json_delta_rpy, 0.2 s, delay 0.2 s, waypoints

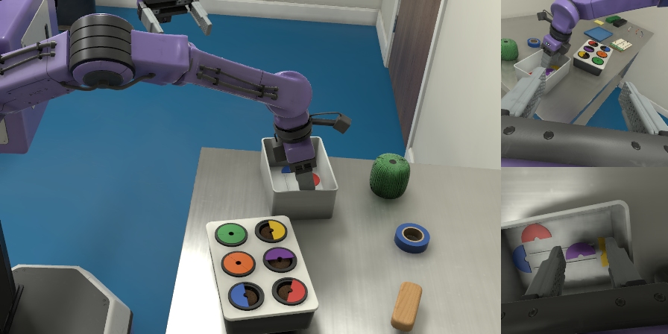R 655 -188 53, 26 2 -97, 11 -99 0, 52. L 408 27 256, 46 -85 -25, -87 -49 5, 94. Camera 496 -1205 869, 4 79 -61, 100 -1 5

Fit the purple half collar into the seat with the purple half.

{"right": {"position": {"x": 0.3, "y": -6.1, "z": -11.4}, "rotation": {"roll": -0.3, "pitch": 0.3, "yaw": 0.7}, "grip": 0.56}, "left": {"position": {"x": 0.2, "y": 0.3, "z": 0.4}}}
